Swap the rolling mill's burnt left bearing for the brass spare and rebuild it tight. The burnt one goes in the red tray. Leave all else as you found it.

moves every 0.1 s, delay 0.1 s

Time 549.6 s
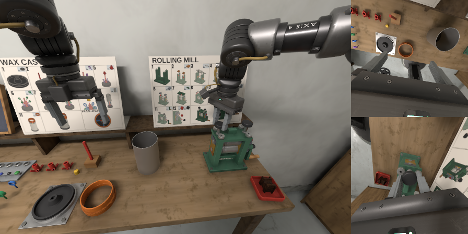C531 R542576356500600500458500591036e585499310 L432557333500600500600500510110e401487277

R502500501500567500500e500500500
R502500500500567499500e498497498
R502500500500568499500e501500500
R502500500500568499500e500498498
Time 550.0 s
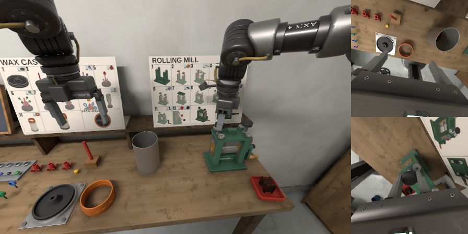C531 R542576356500600500544500590037e585499310 L432557333500600500600500510110e401487277

R501500500501569500500
R500500501501569500500e503504502
R501500501500566500500e501501500
R501500501500545500500
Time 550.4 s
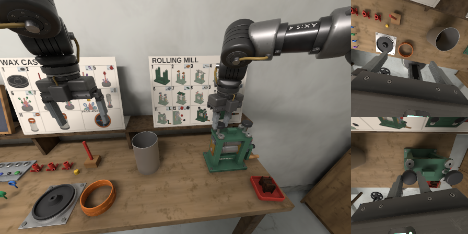C531 R542576356500600500597500522037e585499310 L432557333500600500600500510110e400487277

R501500500500521500500
hold
hold
R501500500500503500512
hold
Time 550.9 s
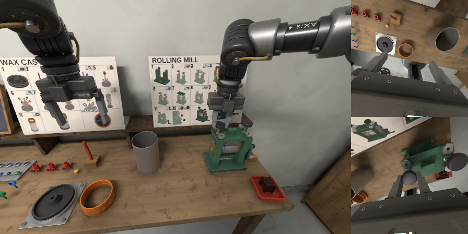C531 R542576356500600500600500496036e585499310 L432557333500600500600500510110e401487277

hold
hold
hold
R499497500
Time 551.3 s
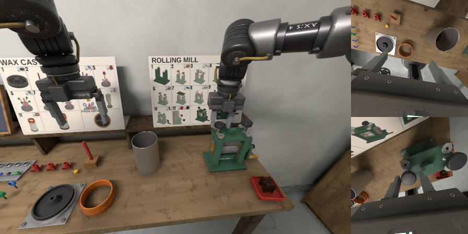C531 R542576356500600500600500494048e585499310 L432557333500600500600500510110e400487277

R499493500
R499486500
R499480498500499500532
R499477491500493500500
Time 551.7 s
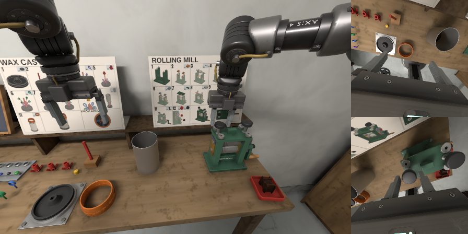C531 R542573356500600500600500494048e584498309 L432557333500600500600500510110e400487277

R498476482500485500500e500482482
R497475469500472500500e506478474
R496475457500461500500e510476469
R495476447500453500500
